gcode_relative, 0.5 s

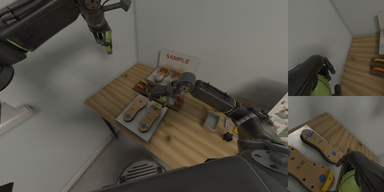R 417 -156 83, 0 -1 -100, 70 71 0, 44, tips 15 6 125, 15 87 126, 6 44 74, -10 41 63, -22 40 58. L 571 46 331, 0 1 -100, -100 0 0, 16, tips 17 -25 106, 17 -69 107, 6 -44 74, -10 -40 66, -21 -39 59. Base. Head -11 49. Camera 99 -17 533, 65 -13 -75, -20 -98 0

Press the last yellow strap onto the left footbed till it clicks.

T1 G91 G1 X102.1 Y5.7 Z12.9 A0.0 B0.0 C0.0 S44.6
T1 M100 (ring) 0.0 -1.2 2.1
T1 M100 (little) 0.5 0.0 1.1
T2 G91 G1 X0.4 Y0.2 Z-0.2 A0.0 B0.0 C0.0 S16.0
